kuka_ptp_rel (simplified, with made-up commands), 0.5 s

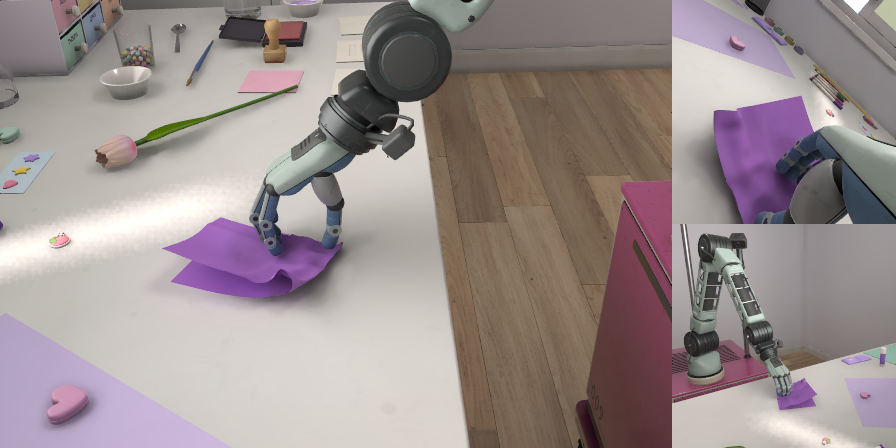R joints -26 18 -11 126 16 -1 -5, 810 95 757, 1 5 -100, 99 12 1, 40, tips 13 13 104, 17 66 105, 4 66 105, -11 66 102, -23 68 92. Camera 732 734 1182, 6 -84 -54, -100 -4 -4

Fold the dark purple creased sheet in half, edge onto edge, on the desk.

PTP_REL {A1 0.96, A2 0.67, A3 1.19, A4 0.47, A5 -0.14, A6 -1.69, A7 0.08}
